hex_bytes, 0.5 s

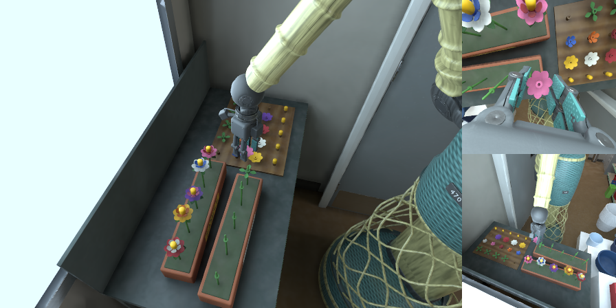R 35 681 575, 0 100 1, 66 -1 75, 42. Base. Camera 912, -1 78 63, 100 2 0

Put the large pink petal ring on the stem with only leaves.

7AA73484880B815805A7C800800800
